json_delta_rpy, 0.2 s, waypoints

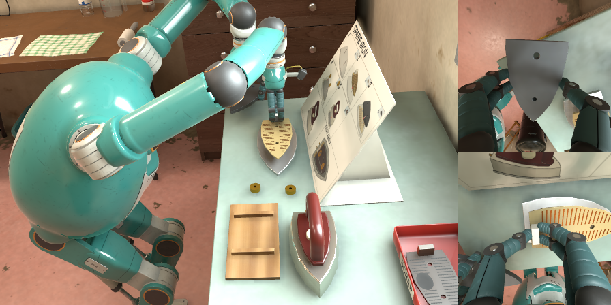R 492 51 59, 1 -7 -100, 0 -100 7, 5, tips 0 -10 144, 12 12 146, -12 12 146. L 407 181 57, -3 -3 -100, 90 -43 -1, 74, tips 0 47 145, 12 -45 147, -12 -42 147. Base. Camera 495 -1163 830, -10 80 -59, 99 5 -9

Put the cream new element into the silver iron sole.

{"right": {"position": {"x": 0.1, "y": 0.0, "z": -5.4}, "grip": 0.00, "thumb": {"thumb_x": 0.0, "thumb_y": 28.5, "thumb_z": -17.7}, "index": {"index_x": 0.0, "index_y": -24.4, "index_z": -12.4}, "middle": {"middle_x": 0.0, "middle_y": -24.4, "middle_z": -12.4}}, "left": {"position": {"x": 0.0, "y": -0.1, "z": 2.7}, "rotation": {"roll": -0.1, "pitch": 0.0, "yaw": 0.0}, "grip": 0.47, "thumb": {"thumb_x": 0.0, "thumb_y": -41.4, "thumb_z": -10.0}, "index": {"index_x": 0.0, "index_y": 33.7, "index_z": -6.0}, "middle": {"middle_x": 0.0, "middle_y": 31.5, "middle_z": -7.0}}}
